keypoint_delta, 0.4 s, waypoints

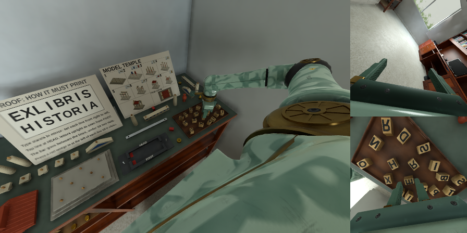R 171 529 449, 1 100 -1, 6 1 100, 33. L -239 755 -382, 29 25 -92, -66 -65 -38, 110. Base. Head -38 51. Camera 1382, 0 78 63, 100 0 0

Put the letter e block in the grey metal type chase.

R501520500500499500499499500 B500500500
